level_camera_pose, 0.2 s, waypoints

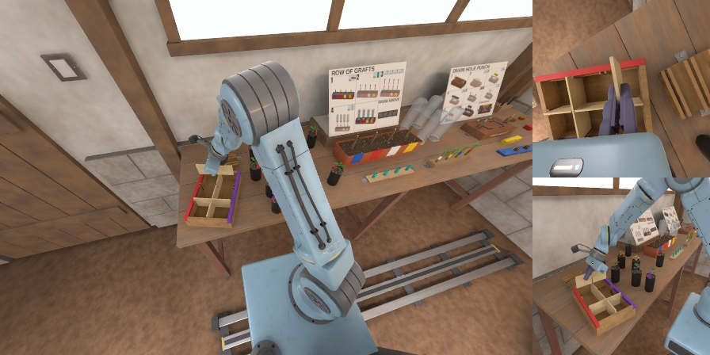R -231 513 479, -59 81 2, 2 -1 100, 3. Camera 633, 0 77 64, 100 0 0
R442628370441581502502499600003

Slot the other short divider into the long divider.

R443630361441581504506499600000
